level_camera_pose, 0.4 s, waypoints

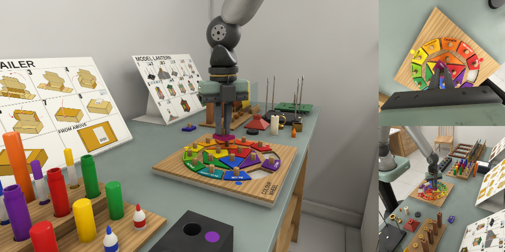R 77 180 561, 0 100 0, 98 0 17, 11. Base. Camera 1040, -1 29 96, 100 3 0
R519545390500600500598500517011 B500500500

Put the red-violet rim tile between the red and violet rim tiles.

R542547383500600500589500454000
